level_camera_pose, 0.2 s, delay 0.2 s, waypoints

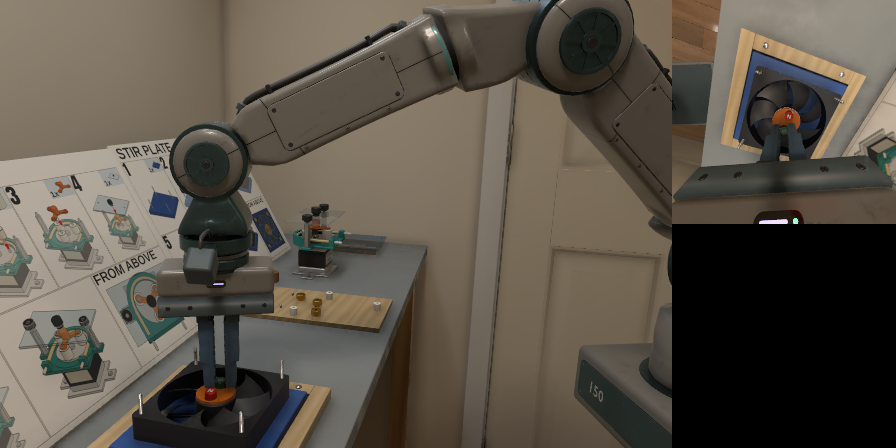R -116 280 522, 0 100 0, -99 0 -15, 10. Base. Camera 341, 0 22 98, 100 -2 0
R471570380500600500401500485010 B500500500

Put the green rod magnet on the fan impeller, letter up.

R471570380500600500401500485020
